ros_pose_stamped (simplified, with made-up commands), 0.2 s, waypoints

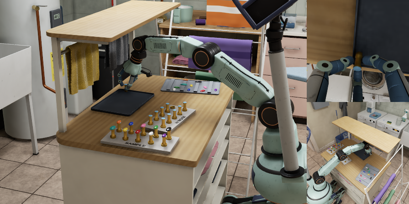R 719 -204 888, 39 -10 -92, 44 89 9, 22, tips 0 -18 147, 16 10 147, -17 10 147. Base. Camera -60 1735 1600, 29 -89 -36, -95 -31 0
pose: {position: {x: 0.7186, y: -0.2043, z: 0.8884}, orientation: {x: 0.231, y: 0.951, z: -0.004, w: 0.205}}
gripper: {position: 0.0219}
thumb: {thumb_x: 0.0000, thumb_y: -0.0177, thumb_z: 0.1470}
index: {index_x: 0.0164, index_y: 0.0097, index_z: 0.1471}
middle: {middle_x: -0.0174, middle_y: 0.0098, middle_z: 0.1466}
base: {forward: 0.0000, left: 0.0000, turn_left: 0.000}

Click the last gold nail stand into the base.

pose: {position: {x: 0.7185, y: -0.2041, z: 0.8861}, orientation: {x: 0.231, y: 0.951, z: -0.004, w: 0.205}}
gripper: {position: 0.0127}
thumb: {thumb_x: 0.0000, thumb_y: -0.0117, thumb_z: 0.1470}
index: {index_x: 0.0115, index_y: 0.0067, index_z: 0.1471}
middle: {middle_x: -0.0134, middle_y: 0.0078, middle_z: 0.1466}
